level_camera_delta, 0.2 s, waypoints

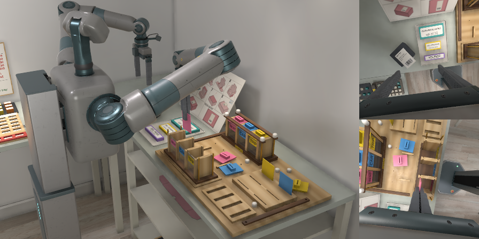R 19 831 1690, 5 99 -10, -88 0 -47, 2. L -188 771 2009, 0 100 0, 46 0 -89, 128. Base. Camera 1040, -1 45 89, 100 1 0

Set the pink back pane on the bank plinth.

R500511500499500500498 L500500500500500500500 B500500500
